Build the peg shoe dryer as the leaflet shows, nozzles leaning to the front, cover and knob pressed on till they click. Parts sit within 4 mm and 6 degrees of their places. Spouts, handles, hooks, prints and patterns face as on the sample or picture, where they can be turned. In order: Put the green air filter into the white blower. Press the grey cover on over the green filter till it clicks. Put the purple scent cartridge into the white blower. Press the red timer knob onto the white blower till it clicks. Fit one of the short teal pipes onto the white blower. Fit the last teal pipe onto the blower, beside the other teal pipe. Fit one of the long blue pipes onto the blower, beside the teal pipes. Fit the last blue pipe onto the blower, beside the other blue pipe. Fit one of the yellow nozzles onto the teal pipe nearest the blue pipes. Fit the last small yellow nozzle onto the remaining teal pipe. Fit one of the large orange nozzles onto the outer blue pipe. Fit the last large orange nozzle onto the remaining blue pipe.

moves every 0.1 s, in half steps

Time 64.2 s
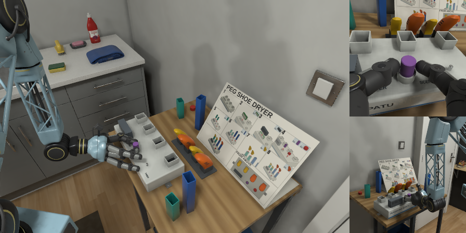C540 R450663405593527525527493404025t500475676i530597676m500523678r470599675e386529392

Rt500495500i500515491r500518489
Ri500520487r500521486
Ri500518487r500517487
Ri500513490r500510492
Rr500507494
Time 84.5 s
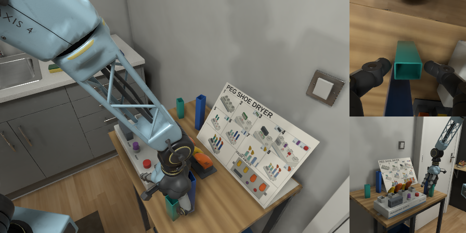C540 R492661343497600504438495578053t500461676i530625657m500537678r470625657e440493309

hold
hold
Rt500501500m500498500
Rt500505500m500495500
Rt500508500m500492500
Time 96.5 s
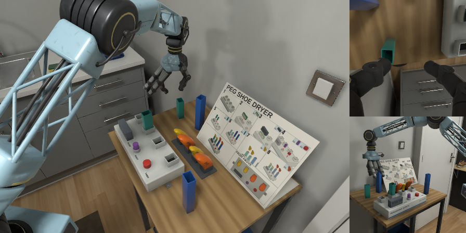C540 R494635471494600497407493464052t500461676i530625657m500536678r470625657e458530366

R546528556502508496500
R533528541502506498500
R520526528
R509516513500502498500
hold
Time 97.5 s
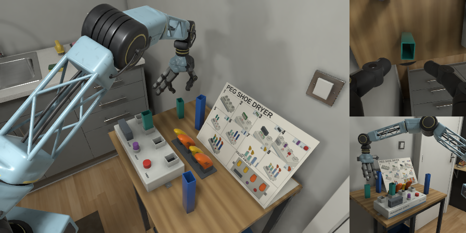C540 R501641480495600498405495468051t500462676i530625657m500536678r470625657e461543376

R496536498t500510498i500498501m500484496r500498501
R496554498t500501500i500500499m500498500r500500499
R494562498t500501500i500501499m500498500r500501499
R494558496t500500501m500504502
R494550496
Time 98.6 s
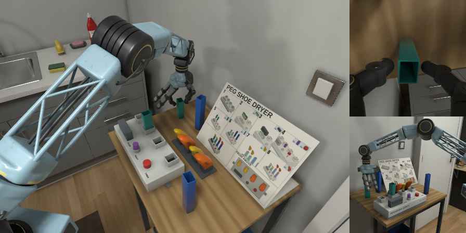C540 R500661479495600498405495468042t500466676i530625657m500532678r470625657e463550379

Rt500504500m500497500
Rt500507500m500494500
Rt500510500m500490500
Rt500511500m500489500
Rt500505499i500499501m500494499r500499501
Rt500517493i500494505m500475489r500495504
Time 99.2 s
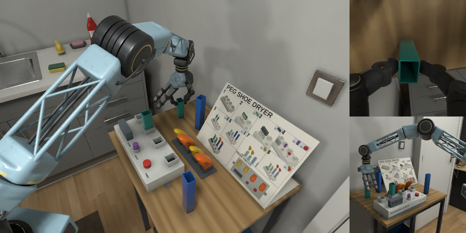C540 R500660479495600498405495468026t500475676i530625657m500524679r470625657e463550379

Rt500531484i500493506m500454473r500493506
Rt500539478i500493506m500444462r500493506
Ri500492506r500492506
Rt500538479i500492506m500443462r500492506
Ri500492506r500492506
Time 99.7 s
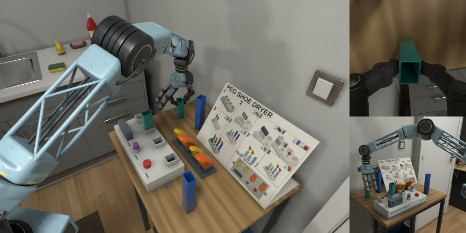C540 R500661479495600498405495468022t500477674i530614665m500523677r470614665e463550379

Ri500492505r500492505
Ri500492505r500492505
R496490498500502500500i500492505r500493504
R496476498500504500500i500492504r500493504
R498458500500510500500
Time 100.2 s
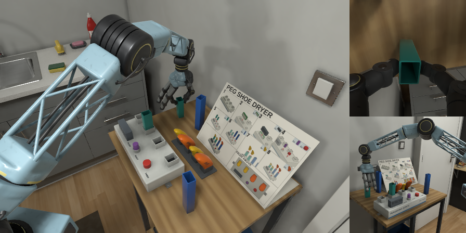C540 R500658479495600498405495469022t500477674i530602673m500523677r470603672e463549378

R498446500498520500500i500496502r500495503
R498434498498528502500i500496502r500496502
R498422498498532502500
R492414495498534502500
R483418491498536502500
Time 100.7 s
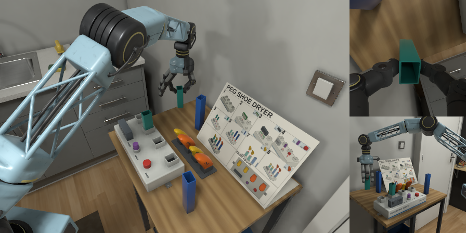C540 R500640479493600498400493494022t500477674i530596676m500523677r470597676e459541376

R471422484498536502500i500498500r500499500
R460428475498536504500
R446436470498536504500
R440444465498536504500r500498501
R437450463498536504500
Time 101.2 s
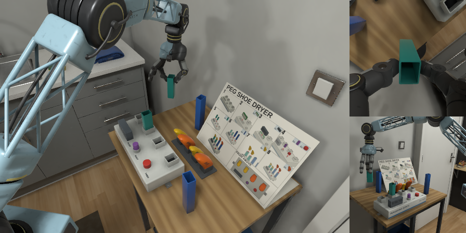C540 R488622473490600500404491528022t500477674i530594676m500523677r470596676e450526368

R433458463498536504500
R429466460500536504500
R425472458500536504500
R425484456500536504500
R423500456498536504500
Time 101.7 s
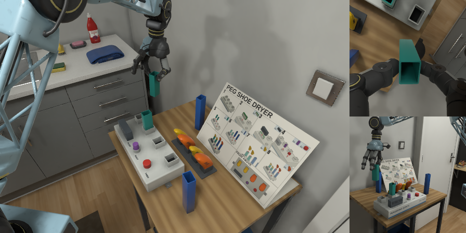C540 R470614463488599504419488558022t500477674i530594676m500523677r470594677e438510356

R429520460498536504500
R437540463500536504500
R452556472502534504500
R467564479500530502500
R481558489500526502500
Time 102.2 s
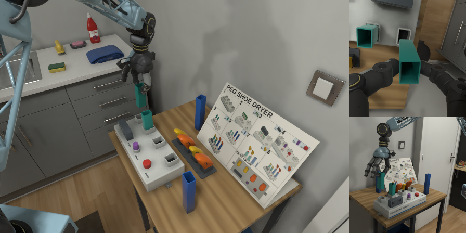C540 R456625455487599508442486581022t500477674i530594676m500523677r470594677e430504352

R490548493502520502500
R496530496502514502500
R496514498500506500500
hold
hold
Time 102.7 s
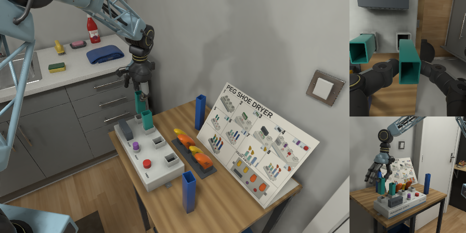C540 R455632454487599509452485586022t500477674i530594676m500523677r470594677e430504353

hold
R494508494504498502500
R491516491506498504500
R493522491
R496524496
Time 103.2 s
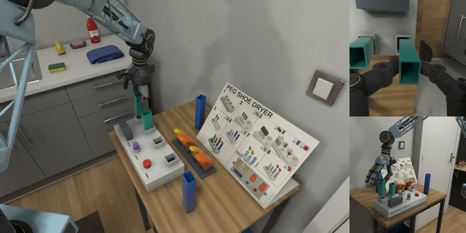C540 R454635453485598511451482585022t500477674i530594676m500523677r470594677e432505353

R498522498
R498516498
R500510498
R502504498
R502500496
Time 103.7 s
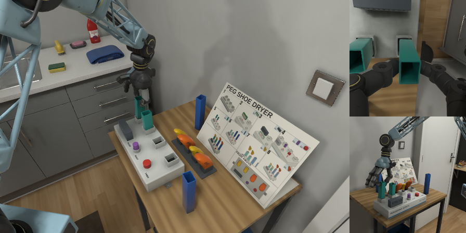C540 R454639453485598511451482585022t500477674i530594676m500523677r470594677e433506354

R502500496500500498500
R496502500498500494500
R490504501497500492500
R486506503495500490500
R484510505495500488500
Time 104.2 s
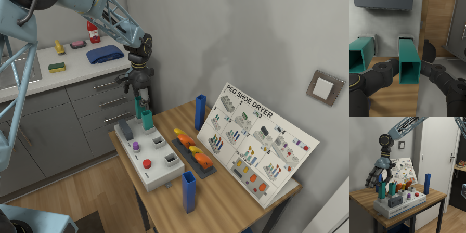C540 R454639453489599509451487586022t500478674i530594676m500523677r470594677e430506356

R486512503497500490500t500537481m500443461
R488514501497498492500
R494514500
R496512500500500498500
hold
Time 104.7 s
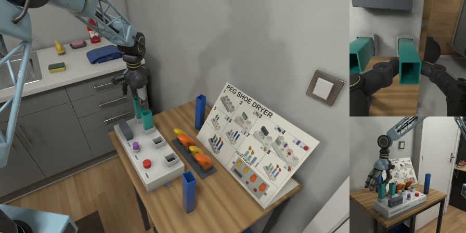C540 R452641454496600507450492586022t500478674i530594676m500523677r470594677e426506358

hold
R494514498
R494522496
R494528498
R496528498
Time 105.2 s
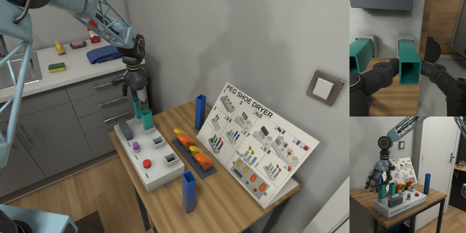C540 R452643454496600507450491586022t500478674i530594676m500523677r470594677e427506359

R496528498
R496528498
R496528498
R496526498
R496522498t500537479m500443462
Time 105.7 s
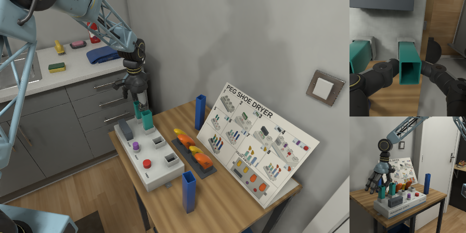C540 R452646454496600508450491586022t500478674i530594676m500523677r470594677e427507360

hold
R496514498
R496508498
R496506498
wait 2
Rt500520492m500467486
Rt500501500m500499500
Rt500499500m500500501
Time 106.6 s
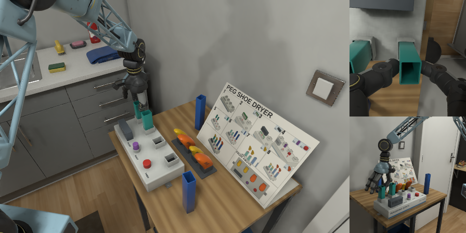C540 R452646454496600508450491586025t500477674i530594676m500525678r470594677e427507360

hold
Rt500499500m500499500
Rt500499500i500502499m500499499r500502499
Rt500495500i500504498m500503499r500504498
Rt500493501i500517491m500504499r500516491
